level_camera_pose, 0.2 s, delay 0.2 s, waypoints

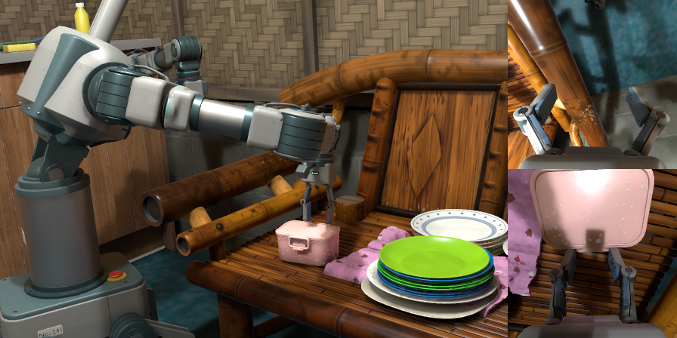R 123 490 1381, -8 99 -14, -88 0 48, 47. L -191 297 1644, 0 100 0, -48 0 88, 96. Base. Camera 577, -2 25 97, 100 7 0
R531622595492599486412500548047 L452574661500600500452500588096 B500500500

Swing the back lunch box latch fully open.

R531623596491598485412499548042 L453574661500600500452500588096
